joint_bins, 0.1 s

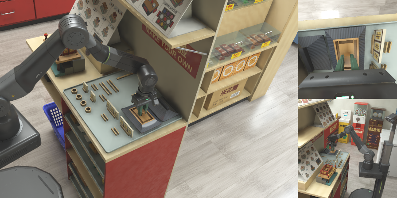R joints 26 55 62 0 62 73, 591 -336 59, 0 0 -100, -99 17 0, 17. Torso joints 487. Base. Camera -240 -1009 1179, 57 44 -69, 70 -70 12

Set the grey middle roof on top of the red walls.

126 121 130 128 133 131 0 128 128 128 128
